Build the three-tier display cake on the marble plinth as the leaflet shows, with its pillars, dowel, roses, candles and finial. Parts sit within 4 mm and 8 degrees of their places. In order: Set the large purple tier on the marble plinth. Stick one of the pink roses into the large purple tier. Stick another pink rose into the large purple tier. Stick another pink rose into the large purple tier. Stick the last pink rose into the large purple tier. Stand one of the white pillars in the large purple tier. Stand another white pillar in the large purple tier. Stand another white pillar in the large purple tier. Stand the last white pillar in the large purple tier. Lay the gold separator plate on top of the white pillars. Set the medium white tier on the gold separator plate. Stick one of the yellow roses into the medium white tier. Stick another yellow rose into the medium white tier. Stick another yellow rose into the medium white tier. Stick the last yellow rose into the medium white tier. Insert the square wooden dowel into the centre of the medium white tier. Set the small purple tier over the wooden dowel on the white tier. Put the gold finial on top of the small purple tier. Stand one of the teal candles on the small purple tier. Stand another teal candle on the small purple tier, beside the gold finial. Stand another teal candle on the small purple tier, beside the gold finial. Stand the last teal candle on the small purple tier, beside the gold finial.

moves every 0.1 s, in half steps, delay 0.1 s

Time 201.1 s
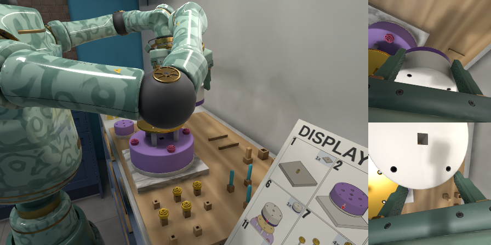C523 R506552421512593534577470557081e491526335 L488552446512598485580499561081e437502512

R450478437 L463474422
R450484435 L463480421494502497500
R452492435 L463488423
R457500444 L470496430
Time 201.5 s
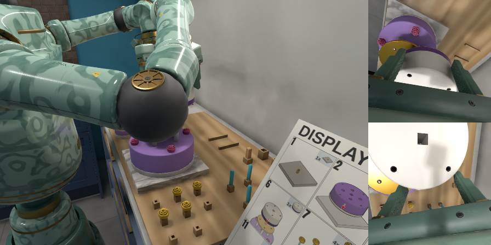C523 R497547406512593534576470557081e487524321 L479548431512598485580500560081e441499505

R465508457e477516457 L475502443
R474510475 L484506461
R482510489 L492506474
R488506498 L499502484
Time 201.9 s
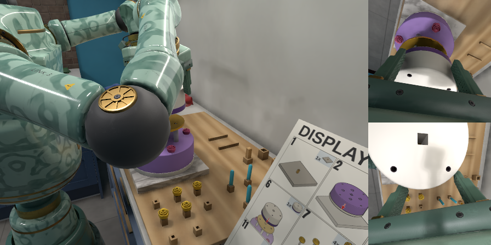C523 R491548395512593534576470557081e482526311 L473549420512598484580500560081e445499498

hold
hold
R493500507
L503498492496502497500
R493506507503496505500 L503500492496500499500
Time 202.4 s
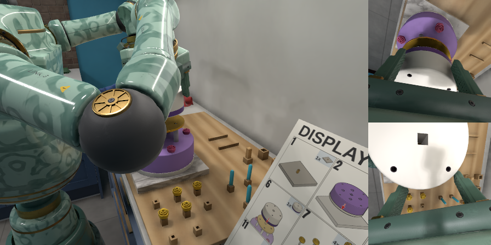C523 R491549394511594534577470557081e481527310 L472549419512598484580500560081e445500498

R494510509505494507500 L501504492498498502500
R494514509 L503508492498498500500
R495514507 L503510492
R493516507 L503512492
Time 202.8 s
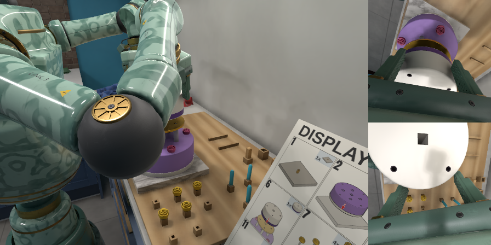C523 R491552394508593535576472558081e481528309 L472551419510598485579502562081e446501497

R493518507 L503514492
R493520507 L503518492
R493522507 L503518492
R493520507 L503516492
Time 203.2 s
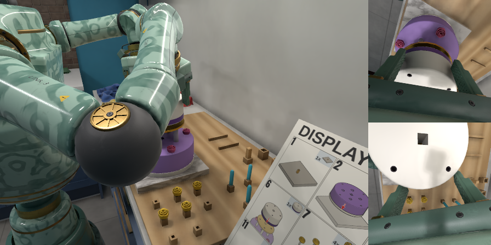C523 R491556394508593535576472559081e479531309 L472556419510598485578502562082e446503497

R493516507 L503512492
L503506492
hold
R495502507
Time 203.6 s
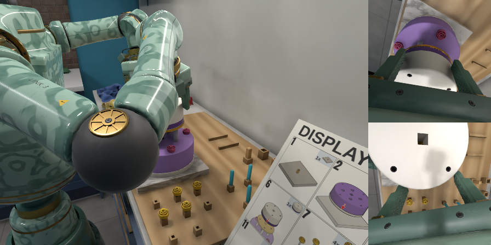C523 R490558394508593535576471558081e479532308 L472558419510598485579501562082e446505497

L505500493
hold
R495500503500500500500 L500500498498500498500
R498498500 L498498502500500500500
R503494494 L494496509
R508488489 L490492512
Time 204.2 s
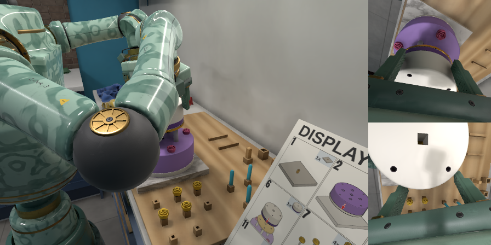C523 R490558394509594534576472558080e479531308 L472558419510598485578502562081e446504498

R508474487 L490474512
R507464485500500500495 L491460515
R505484468496504501500 L497458538
R503518450489508504485 L500464569
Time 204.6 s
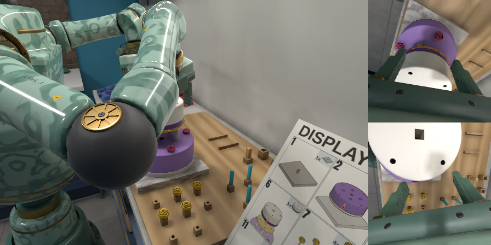C523 R492553391508593535576471558075e479529307 L470553422510598485578501562081e444502500

R502556441483514507500 L504474592
R502584441476518508485 L504488604
R501594447472520509500 L506502609
R501594449472522511497 L505510611502500500500
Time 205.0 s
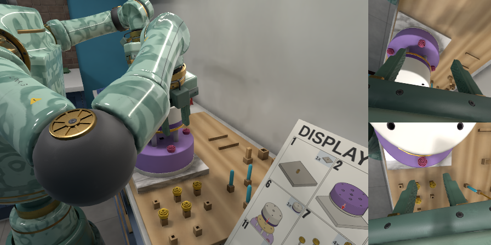C523 R493566378506598520583484553045e473530300 L471547443510598484579502562081e431500518

R500590455474520510500 L505518611
R499580461479516506500 L504524606
R497566469485512504500 L503530600
R498552475491508503500 L504532592
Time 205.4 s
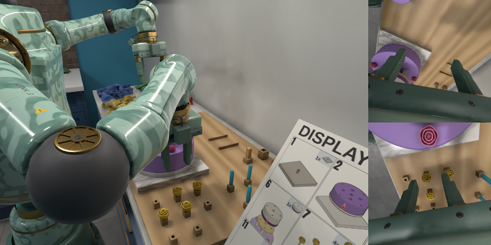C523 R493583370501600504590497543042e472534299 L472551463510598484579502562081e420502528

R501536484 L503532576
R499520492498500500500 L503530553
L500524535
L499516518
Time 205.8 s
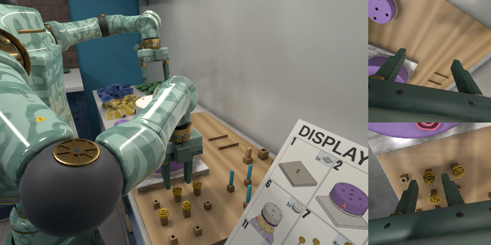C523 R493591367500600500592500540042e470536298 L473557479510598484579502562081e411506534

L499506508
R500500500
L500498500
hold
hold
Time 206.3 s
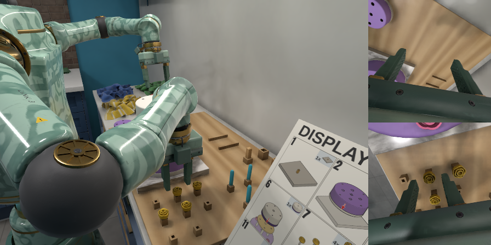C523 R493592366500600499591500540042e470536299 L473560482510598484579501562081e409507535

hold
R498508500
R498516500
R498520500
R498520500
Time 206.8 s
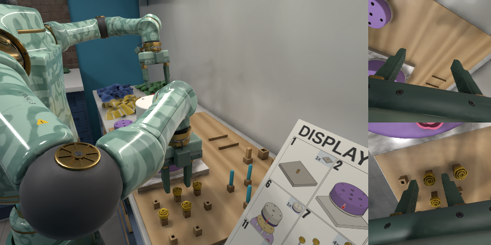C523 R493594366500600499591500540042e470537299 L473560482510598485579501562081e409507534

R498514500
R500510500500502500500
hold
hold
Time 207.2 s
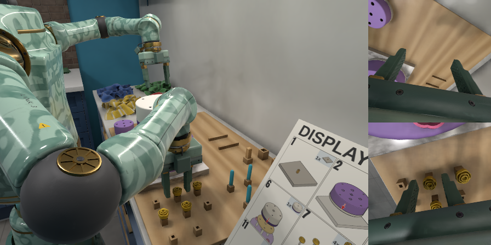C523 R493597366500600499592500540042e470539299 L473560482510598485579501562081e409507534

R498498500500500500460
R498498500500500500460
R500500500500500500463
R500500500
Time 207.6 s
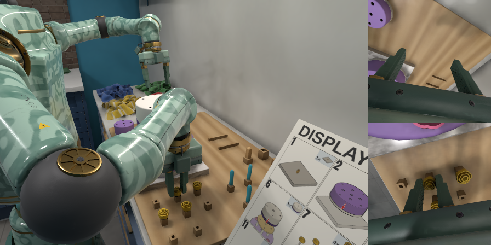C523 R493597366500600499592500539022e470539299 L473560482510598485579501562081e409507534

R500498500
R498490500
R498478500
R498462500
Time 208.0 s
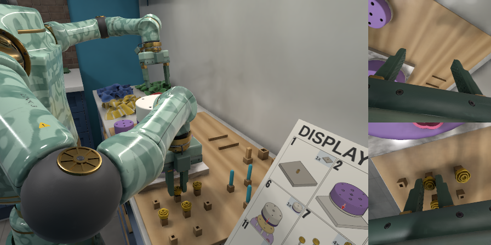C523 R493596366500600499592500540021e470539299 L473560482510598485579501562081e409507534

R500446500
R499432506
R498416514
R496404522
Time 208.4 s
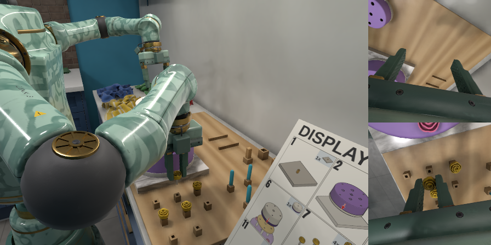C523 R493583367500600500592500539021e471534299 L473560482510598485579501562081e409507534

R497396528
R496396536500498502500
R492396543
R491402553
